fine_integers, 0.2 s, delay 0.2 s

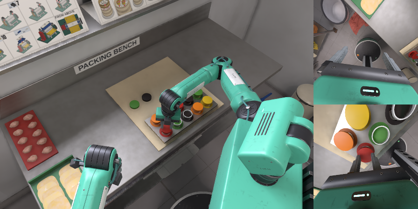R 408 -270 79, 0 0 -100, -97 -26 0, 32. L 482 135 261, 0 0 -100, 0 -100 0, 110. Base. Camera 261 348 1083, 19 -57 -80, -94 -35 3
40754,-27046,7904,-24911,19059,-16,3238,48222,13485,26124,-31404,-7,39,11000,0,0,0

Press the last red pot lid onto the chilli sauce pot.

40775,-27023,6585,-24909,19056,-26,3237,48214,13481,26127,-31405,-6,35,11000,0,3,-1
